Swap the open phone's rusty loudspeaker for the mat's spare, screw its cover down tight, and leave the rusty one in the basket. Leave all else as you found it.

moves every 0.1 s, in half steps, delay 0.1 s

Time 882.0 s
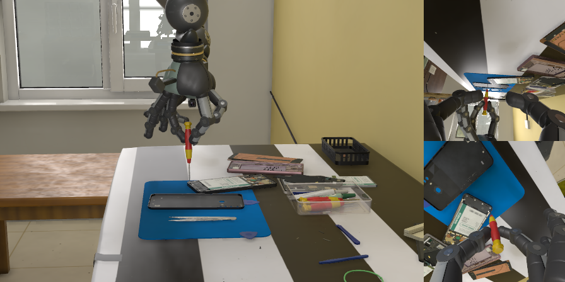C513 R489568536501599513423493563005t500488644i523578645m500511646r477578645e511480460 L492571579503571429600500504029t500524629i523398629m500477631r477397629e438466653

R499504497500608500500e499484532
R497504497500606500500e500472541
R500504496501604498500e498458549
R499504497501604498500e497452553
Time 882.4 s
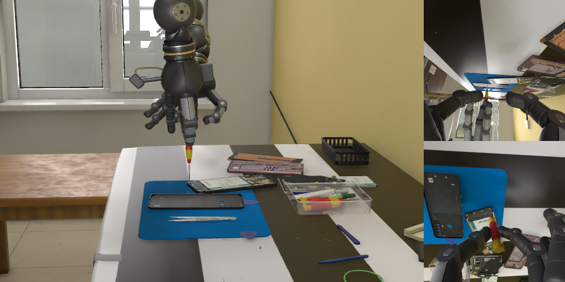C513 R489568536510599508491493599005t500488644i523578645m500511646r477578645e511476466 L492571579503571429600500504029t500524629i523398629m500477631r477397629e438466653

R499502497500586500500e496470540
R497496497500546500500
R498492495500492500500e501506492
R500490496500434500500e508492475
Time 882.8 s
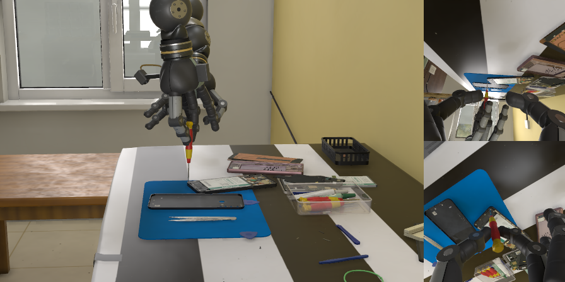C513 R489567536512599503533493594005t500488644i523578645m500511646r477578645e511470473 L492571579503571429600500504029t500524629i523398629m500477631r477397629e438466653

R500494496500398500500e511478470
R499496497499386502500
R500498500499384502500
R500498500499384502500e505472483
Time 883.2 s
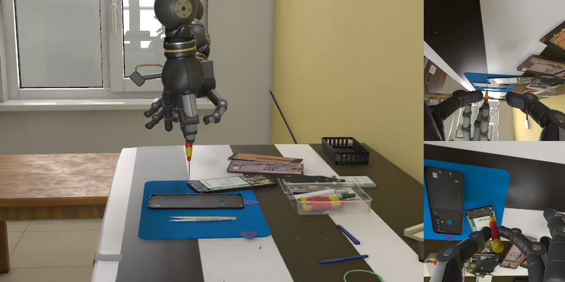C513 R489566536507599510464493593005t500488644i523578645m500511646r477578645e512466468 L492571578503571429600500504029t500524629i523398629m500477631r477397629e438466653

R501498498500382500500
R501498498500384500500e502462501
R499500497499384502500
R497498501499384502500
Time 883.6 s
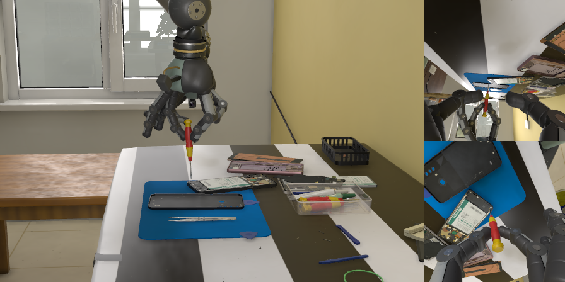C513 R489566536497599512406493532005t500488644i523578645m500511646r477578645e513459466 L492571578503571429600500504029t500524629i523398629m500477631r477397629e438466653

R497498501499382502500
R498498499500384500500e489458541
R500496500500384500500
R500498500500384500500e486480544
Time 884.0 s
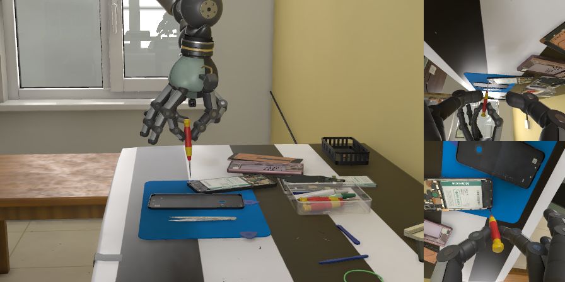C513 R489566536488599505415493448005t500488644i523578645m500511646r477578645e512451472 L492571579503571429600500504029t500524629i523398629m500477631r477397629e438466653

R496500498499384502500e491506531
R497498497500384500500e491518527
R496498498500382500500e490520528
R496498498498384499500e489518530
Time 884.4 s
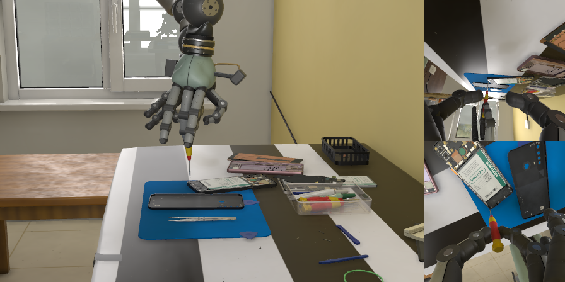C513 R489566536489599494486493401005t500488644i523578645m500511646r477578645e509450480 L492571579503571429600500504029t500524629i523398629m500477631r477397629e438466653

R496498498498384499500e492522525
R496498498499382502500e491516522
R499498497499384502500e491496522
R499498497500382500500e492490518
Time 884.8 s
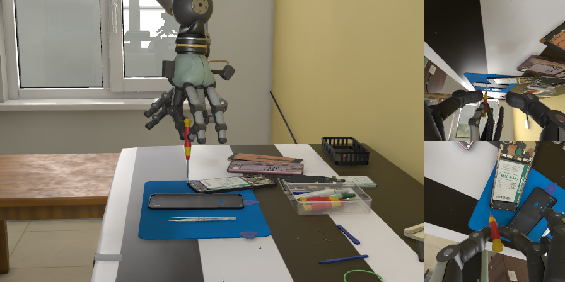C513 R488566536497599487567493426005t500488644i523578645m500511646r477578645e508454485 L492571579503571429600500504029t500524629i523398629m500477631r477397629e438466653

R497498497500384500500e497502507
R497500497500384500500
R499500497500406500500
R499498497498450499500
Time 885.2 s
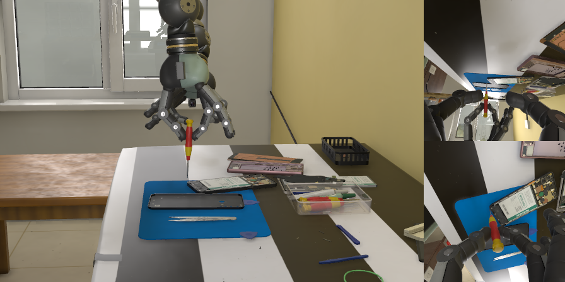C513 R488566536508599490600493502005t500488644i523578645m500511646r477578645e506452487 L492571578503571429600500504029t500524629i523398629m500477631r477397629e438466653

R498498499500486500500
R499498497
hold
R501500498e501512498
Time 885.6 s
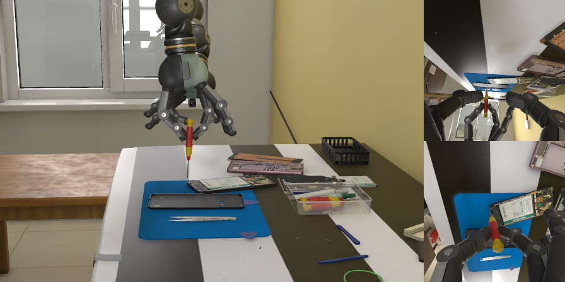C513 R489566535509599491599492515005t500488644i523578645m500511646r477578645e506449488 L492571579503571429600500504029t500524629i523398629m500477631r477397629e438466653

R503504497e506520492
R503508497e506524492
R501508498e505522493
R499508497e501520498
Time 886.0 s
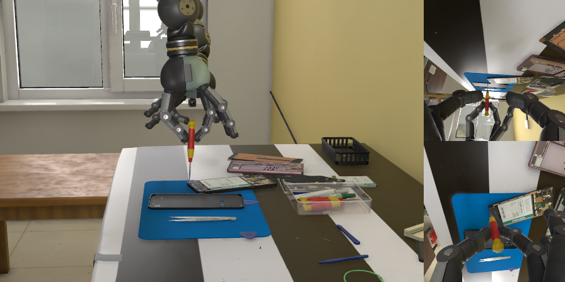C513 R490567535509599491599493515005t500488644i523578645m500511646r477578645e507453487 L492571579503571429600500504029t500524629i523398629m500477631r477397629e438466653

Re500510500
Rt500517492m500470483
hold
hold
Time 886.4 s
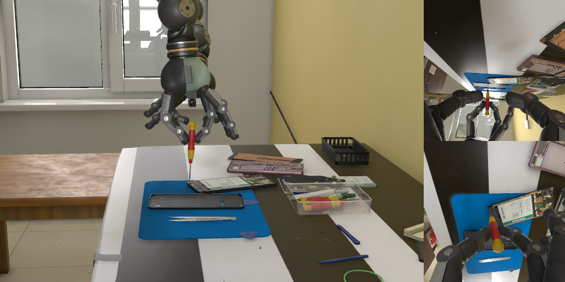C513 R490568535509599491599492515005t500488644i523578645m500511646r477578645e507455486 L492571579503571429600500504029t500524629i523398629m500477631r477397629e438466653

hold
R497504497500548500500
R495504496500596500500
R495504496501612498500
R495504496501614498500
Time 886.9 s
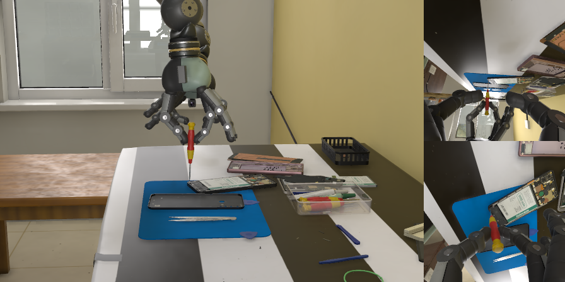C513 R489568535504599488595492471005t500488644i523578645m500511646r477578645e508460484 L492571579503571429600500504029t500524629i523398629m500477631r477397629e438466653

R494502498503616499500e507520479
R494502498503616499500e507500483
R496502498500616500500e508506477
R496500498500614500500
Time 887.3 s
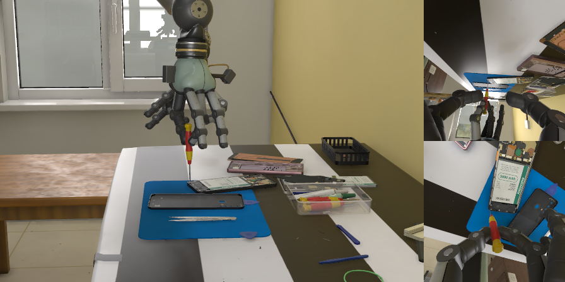C513 R488569535494599489539492408006t500488644i523578645m500511646r477578645e510463479 L492571578503571429600500504029t500524629i523398629m500477631r477397629e438466653

R496498498501614498500e510510467
R496498498501616498500
R496498498500614500500
R496500500502614501500e506536455
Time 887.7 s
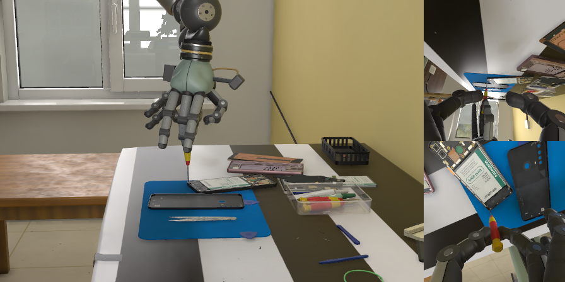C513 R488568535488599496465492406006t500488644i523578645m500511646r477578645e511466473 L492571578503571429600500504029t500524629i523398629m500477631r477397629e438466653

R497498501501614498500
R497498501501616498500
R497500501501614498500
R497500501501614498500
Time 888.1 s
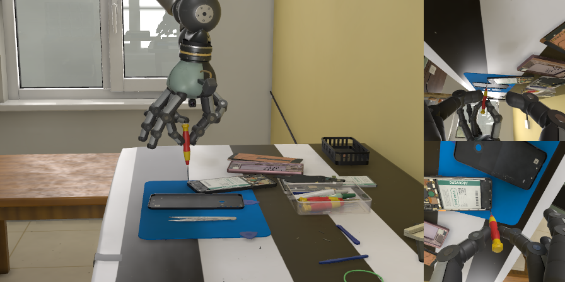C513 R488568536489599507407492465006t500488644i523578645m500511646r477578645e512474464 L492571578503571429600500504029t500524629i523398629m500477631r477397629e438466653

R498498499501610498500e498516490
R498498499501612498500e501500498
R502498501501614498500
R501498503502612501500e496508515
